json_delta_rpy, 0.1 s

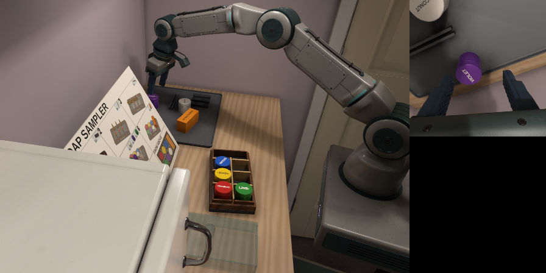R 779 -148 957, 21 -3 -98, 13 99 0, 63. Camera 286 813 1521, 24 -78 -58, -94 -34 7

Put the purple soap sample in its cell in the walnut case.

{"arm": {"position": {"x": 7.2, "y": -5.6, "z": -6.0}, "rotation": {"roll": -0.1, "pitch": -0.2, "yaw": 0.5}}}
